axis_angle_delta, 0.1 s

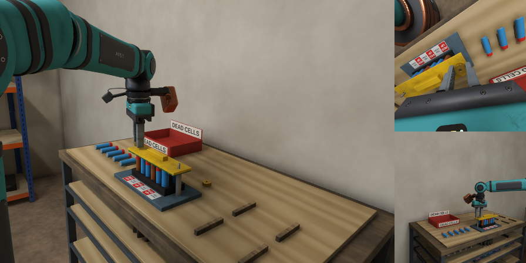R 602 7 118, 0 0 -100, 81 59 0, 26. Base. Camera -169 -297 377, 95 16 -26, 18 -98 5

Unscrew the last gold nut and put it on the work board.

position: 0.0 0.0 0.0; rotation: 0.00 0.00 1.00 38.5; gripper: 1.8
base: 0.0 0.0 0.0
